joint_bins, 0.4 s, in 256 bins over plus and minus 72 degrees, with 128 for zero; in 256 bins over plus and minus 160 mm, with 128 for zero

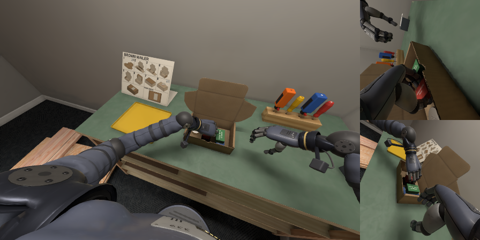R joints 23 52 -17 116 82 -71 -25, 475 -209 1023, 8 15 -98, 49 85 18, 49, tips 15 14 124, 21 79 125, 4 79 126, -12 79 121, -27 82 109. L joints 36 26 -51 105 43 -56 -44, 540 11 930, 54 -1 -84, -4 100 -3, 34, tips 14 -22 124, 21 -70 125, 4 -71 125, -12 -63 121, -27 -68 109. Torso joints 767. Base. Head 19 49. Camera 125 26 1476, 62 22 -75, 33 -94 0

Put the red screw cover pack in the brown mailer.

128 128 128 128 128 128 128 125 128 130 128 128 126 128 128 126 128 128 126 128 128 126 128 128 128 128 128 128 128 128 51 128 130 129 128 127 128 128 128 128 128 128 128 128 128 128 128 128 128 128 128 128
